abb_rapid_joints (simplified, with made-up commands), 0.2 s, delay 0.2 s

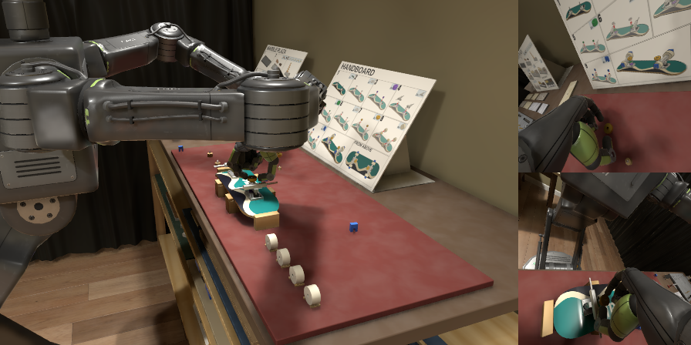R joints 90 28 -95 88 128 -81 -86, 406 -51 79, -1 0 -100, -78 63 1, 11, tips 17 29 107, 17 66 108, 6 44 74, -10 40 66, -22 39 60. L joints 101 36 -120 91 60 -72 105, 584 251 33, 0 -1 -100, -76 -65 0, 16, tips 17 -25 106, 17 -69 108, 6 -43 74, -10 -40 66, -21 -39 60. Torso joints 402. Base. Camera 136 -851 425, 31 88 -36, 94 -34 -1
T_ROB_R: MoveAbsJ [90.2,27.7,-94.8,87.5,127.7,-80.8,-85.8], v10, fine, tool0;
T_ROB_R: g_MoveTo 10.8;
T_ROB_R: Set_thumb [17.1,28.9,106.6];
T_ROB_R: Set_index [17.4,65.6,107.8];
T_ROB_R: Set_middle [6.5,43.8,74.0];
T_ROB_R: Set_ring [-10.0,39.9,65.9];
T_ROB_R: Set_little [-21.5,38.8,59.8];
T_ROB_L: MoveAbsJ [101.0,35.9,-119.5,90.6,60.3,-72.3,105.4], v10, fine, tool0;
T_ROB_L: g_MoveTo 16.5;
T_ROB_L: Set_thumb [16.6,-24.8,106.4];
T_ROB_L: Set_index [16.8,-69.4,108.2];
T_ROB_L: Set_middle [6.2,-43.1,74.2];
T_ROB_L: Set_ring [-10.0,-40.2,66.1];
T_ROB_L: Set_little [-21.3,-39.2,59.8];
Set_torso [401.6];
Set_base [0.0,0.0,0.0];

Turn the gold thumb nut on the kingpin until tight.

T_ROB_R: MoveAbsJ [89.8,21.8,-94.3,81.8,127.0,-91.5,-98.6], v150, fine, tool0;
T_ROB_R: g_MoveTo 6.7;
T_ROB_R: Set_thumb [17.0,31.0,105.7];
T_ROB_R: Set_index [17.4,63.6,106.8];
T_ROB_R: Set_middle [6.5,43.8,74.2];
T_ROB_R: Set_ring [-10.0,39.9,65.3];
T_ROB_R: Set_little [-21.3,38.7,59.8];
T_ROB_L: MoveAbsJ [101.0,36.0,-119.5,90.7,60.3,-72.3,105.4], v10, fine, tool0;
T_ROB_L: g_MoveTo 16.2;
T_ROB_L: Set_thumb [16.6,-24.6,106.4];
T_ROB_L: Set_index [16.4,-69.4,108.1];
T_ROB_L: Set_middle [6.2,-43.3,73.7];
T_ROB_L: Set_little [-20.9,-39.2,59.7];
Set_base [0.1,0.0,0.0];
